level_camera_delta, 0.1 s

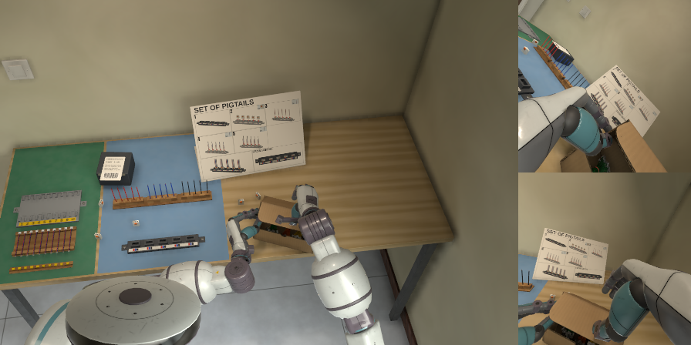R 134 1378 971, -21 93 31, 24 -26 94, 60, tips 21 17 153, 30 98 154, 6 98 154. L 12 1488 1020, 63 19 76, 77 0 -64, 0, tips 23 -45 153, 31 -66 156, 6 -64 153. Base. Camera 2403, 1 78 63, 100 -1 0

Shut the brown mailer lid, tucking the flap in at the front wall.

R463517523497502477499t500500500i500501500m500499500 L500500500500501500500t503486495i499511496m500503499 B500500500
